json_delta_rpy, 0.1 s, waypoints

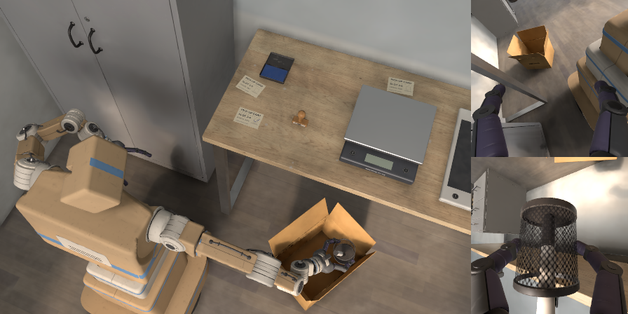R 306 -815 703, 72 -56 -40, 61 79 -1, 72, tips 0 -47 146, 0 42 146. L 292 62 788, -7 -78 -62, -90 32 -31, 126, tips 0 75 146, 0 -74 147. Camera -321 -661 2439, 43 20 -88, 38 -92 -2

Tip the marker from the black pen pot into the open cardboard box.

{"right": {"position": {"x": -0.1, "y": -0.2, "z": -28.6}, "rotation": {"roll": -0.1, "pitch": 0.3, "yaw": 0.3}, "grip": 0.45, "thumb": {"thumb_x": 0.0, "thumb_y": 15.3, "thumb_z": -0.9}, "index": {"index_x": 0.0, "index_y": -21.9, "index_z": -3.9}}, "left": {"position": {"x": -0.3, "y": -0.2, "z": -28.2}, "rotation": {"roll": -0.1, "pitch": 0.0, "yaw": 0.0}}}
